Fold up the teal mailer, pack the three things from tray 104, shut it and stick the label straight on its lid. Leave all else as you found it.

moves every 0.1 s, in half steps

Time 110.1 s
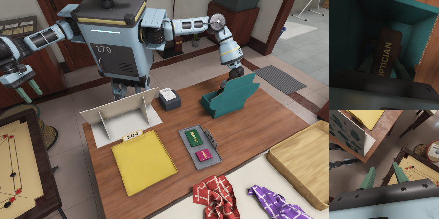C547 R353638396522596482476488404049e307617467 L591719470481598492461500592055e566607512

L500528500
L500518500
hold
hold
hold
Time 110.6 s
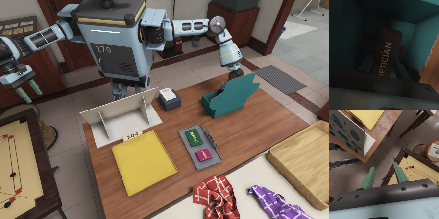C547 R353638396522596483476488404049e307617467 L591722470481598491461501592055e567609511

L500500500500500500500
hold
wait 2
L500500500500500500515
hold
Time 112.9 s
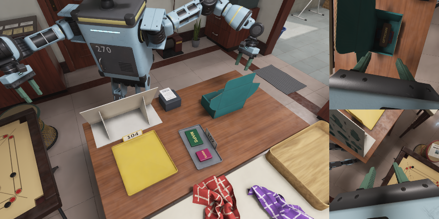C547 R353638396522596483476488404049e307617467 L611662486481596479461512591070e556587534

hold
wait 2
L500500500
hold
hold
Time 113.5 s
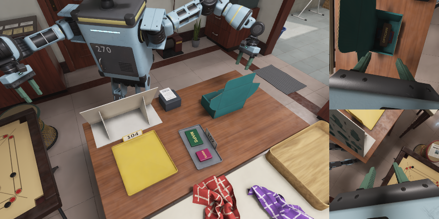C547 R353638396522596482476488404049e307617467 L611662485481596479461512591070e556587533

L496500497 B499501501
L495500494 B499502501
L493500495 B499503502
L491502491500502500500 B498504503
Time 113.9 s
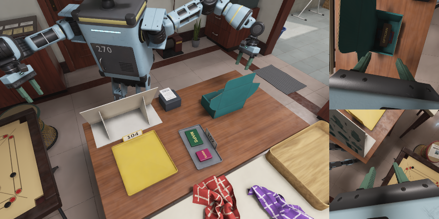C547 R355638396522596483477488404049e308617467 L611662485481596479461513591070e557586534

L489500487 B497505504
L487500487500502500500 B497505504
L484500486500502500500 B497506504
L482500482 B496507505
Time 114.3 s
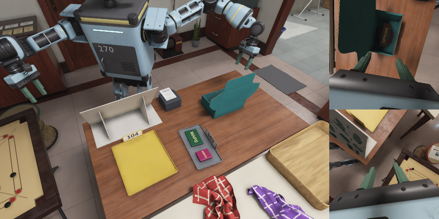C547 R359638396523596483478488403049e311617466 L610661485481596479461512591070e558585537

L481500480500502500500 B496508505
L480502479 B495509506
L478502478500504500500 B495509507
L475500477 B495510507
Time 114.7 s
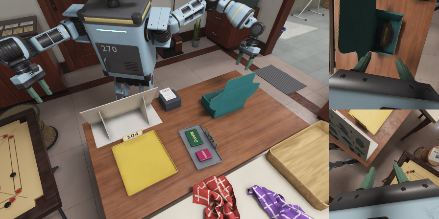C547 R365638396523596483480488403049e316617465 L611662485481596479461512591070e562584540

L471498474500502500500 B494511507
L470500470500504500500 B494511508
L471502470e498486492 B494512509
L469500469498504501500e498486492 B493512509
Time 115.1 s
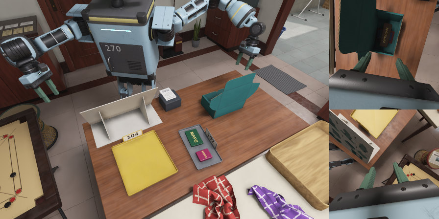C547 R374638396523596484482488402049e323617464 L611662485481596479461512591070e566582544

L466500468500504500500 B493513509
L466500468500504500500 B493513509
L465500466500504500500 B492514510
L464502464500504500500 B492514510
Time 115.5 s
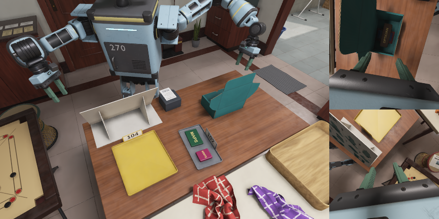C547 R383638396524596485485488402049e331617463 L610662485481596479461512591070e571579548

L464500464498504501500 B492515510
L462500463498504501500 B492515510
L462500463500506500500 B492515511
L462500463 B492515511
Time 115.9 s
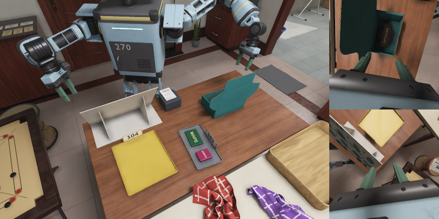C547 R394638397524596485488488401049e339617462 L611662485481596479462513592070e577578552

L461500462500504500500e504488480 B491515511
L461500462500506500500e504488480 B491515511
L461500462e504492482 B492515511
L461500462498504501500e504494482 B492516511
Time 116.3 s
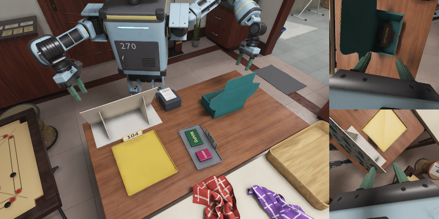C547 R406638398525596486491488401049e348617461 L610662484481596479461513591070e584575556

L460500460498504501500 B492516511
L462502463500504500500 B491515511
L462500465500506500500 B492515511
L460500464 B492515510
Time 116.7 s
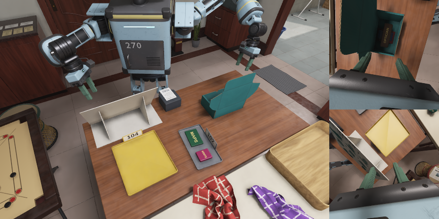C547 R417638399525596487494488401049e358617461 L611661484481596479462513592070e592574559

L462500463500504500500 B492514510
L464502464500504500500 B492514510
L465500466500504500500 B492514510
L466500468498504501500 B493514509
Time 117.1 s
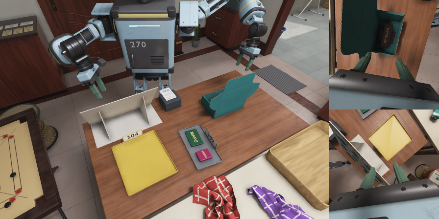C547 R427638401525596488497488401049e366617461 L610662484481596479462513591070e599574561

L466500468498504501500 B493513509
L468500467500504500500 B493512509
L470500470500504500500 B493512509
L469500473500504500500 B494511508
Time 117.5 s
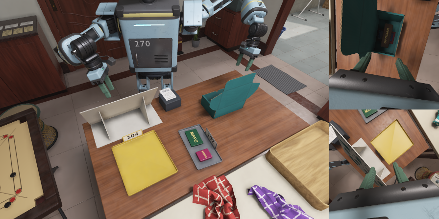C547 R436638403526596488500488401049e374617461 L610662484481596479462513592070e606574563

L472500476 B495511508
L474500475500502500500e507496479 B495510507
L477500476500504500500e507498479 B495509506
L479500479e506502481 B495508506
